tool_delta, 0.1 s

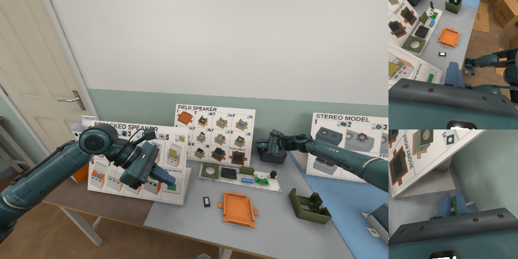R 347 429 565, -48 55 69, 29 -64 71, 14. L -70 318 245, 71 71 -1, -7 5 -100, 0. Base. Camera 514, 0 51 86, 100 0 0

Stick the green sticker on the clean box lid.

R498501501500500500500 L500500500500500500500 B500500500
